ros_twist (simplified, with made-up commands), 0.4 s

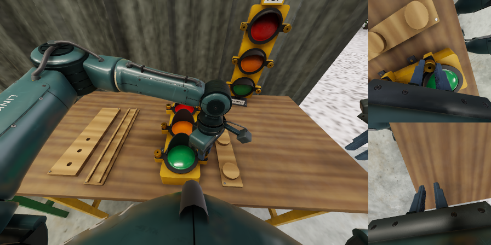R 320 -448 1023, 0 0 -100, 100 0 0, 20. L 338 -50 954, 0 0 -100, -77 63 0, 24. Base. Head 3 44. Camera 111 4 1307, 72 4 -69, 5 -100 0

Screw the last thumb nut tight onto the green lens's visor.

right_twist: {linear: {x: 0.000, y: 0.000, z: 0.000}, angular: {x: 0.00, y: 0.00, z: 0.00}}
right_gripper: {position: 0.020}
left_twist: {linear: {x: 0.000, y: -0.001, z: -0.008}, angular: {x: 0.00, y: 0.00, z: 0.00}}
left_gripper: {position: 0.000}
cmd_vel: {linear: {x: 0.000, y: 0.000}, angular: {z: 0.000}}
head: {pan: 0.00, tilt: 0.00}
